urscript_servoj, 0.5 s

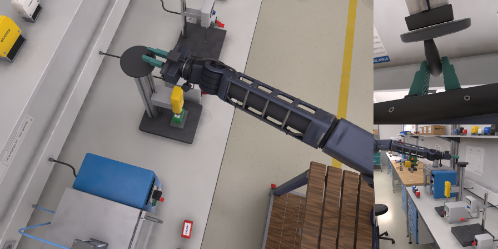R joints -95 40 -28 66 -40 -13 -124, 332 985 500, 17 98 -9, -98 17 0, 22. Camera -131 709 1241, 34 12 -93, 28 -96 -2
servoj([-1.6554, 0.6938, -0.4825, 1.1534, -0.7007, -0.2242, -2.1643])
rq_move(205)

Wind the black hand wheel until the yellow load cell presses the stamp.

servoj([-1.6656, 0.7504, -0.4466, 1.0424, -0.7094, -0.1452, -2.1489])
rq_move(213)
